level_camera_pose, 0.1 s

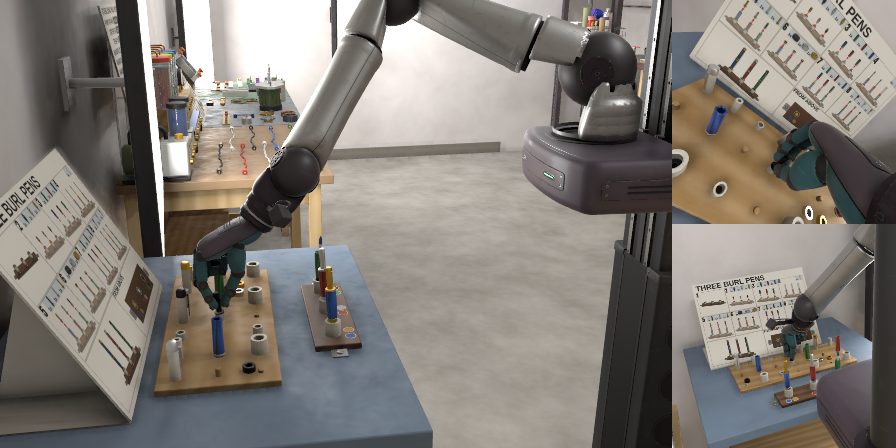R -191 468 1020, -7 100 1, -99 -7 -14, 0, tips 15 40 124, 24 56 125, 7 50 125, -9 40 62, -21 39 56. Base. Camera 514, 0 32 95, 100 1 0
R452617505493600501401493486000t500500500i500500500m500500500r500500500l500500500 B500500500

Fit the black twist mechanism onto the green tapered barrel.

R452616505t500507498i499496498m500498499r500500498l500501498
